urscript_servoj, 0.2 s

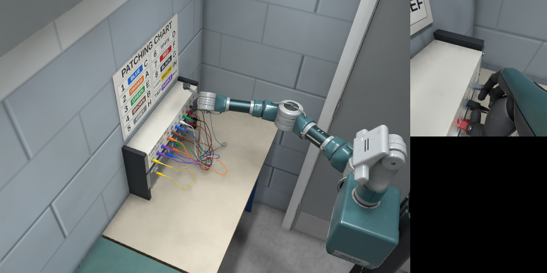R joints 88 34 -84 51 -140 82 -59, 772 -380 213, 49 -2 -87, -4 -100 0, 10, tips 19 29 106, 17 63 109, 7 45 63, -10 43 56, -22 42 51. Torso joints 675. Base. Camera 273 778 1345, 24 -65 -72, -92 -39 4
servoj([1.5303, 0.5980, -1.4593, 0.8896, -2.4355, 1.4274, -1.0321])
rq_move(228)
set_thumb([0.019, 0.029, 0.106])
set_index([0.017, 0.063, 0.109])
set_middle([0.007, 0.045, 0.063])
set_ring([-0.010, 0.043, 0.056])
set_little([-0.022, 0.042, 0.051])
set_torso([0.675])
set_base([0.000, 0.000, 0.0000])

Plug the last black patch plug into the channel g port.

servoj([1.5546, 0.6692, -1.4541, 1.0474, -2.4274, 1.5131, -0.9969])
rq_move(230)
set_thumb([0.019, 0.031, 0.106])
set_index([0.017, 0.065, 0.110])
set_ring([-0.010, 0.044, 0.055])
set_little([-0.021, 0.042, 0.051])
set_base([0.000, 0.000, -0.0001])
